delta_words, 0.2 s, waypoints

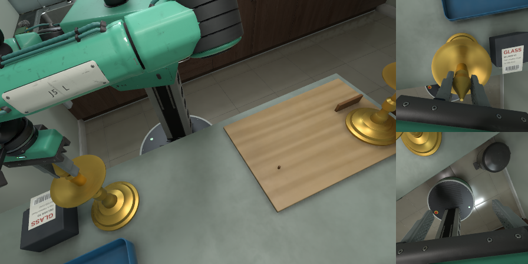R -479 376 408, 1 100 0, -100 1 -3, 110. L -353 386 204, 0 100 -1, -100 0 -4, 31. Camera 642, -11 80 59, 99 13 0

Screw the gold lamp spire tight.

R away 1 L right 1 up 1 away 2 cw 29 tipright 1 close 31
